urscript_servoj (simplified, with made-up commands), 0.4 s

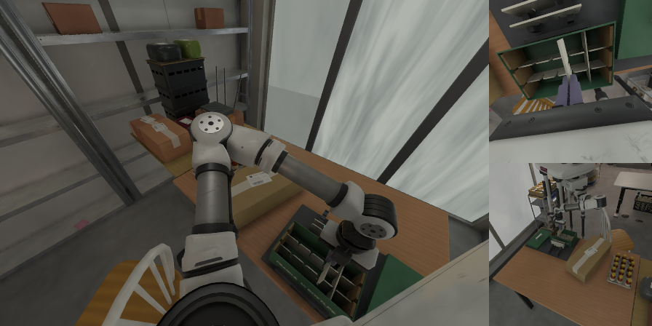R joints 7 109 90 137 77 76 -79, 317 -317 164, -1 0 -100, -89 -46 0, 2. Torso joints 619. Base. Head -21 41. Camera 249 -29 668, 70 -26 -66, -35 -94 0
servoj([0.1140, 1.8976, 1.5719, 2.3920, 1.3377, 1.3299, -1.3788])
rq_move(251)
set_torso([0.619])
set_base([0.000, 0.000, 0.0000])
set_head([-0.3585, 0.7216])

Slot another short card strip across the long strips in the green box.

servoj([0.1237, 1.8859, 1.6088, 2.3954, 1.3728, 1.3129, -1.3870])
rq_move(255)
set_head([-0.3559, 0.7218])
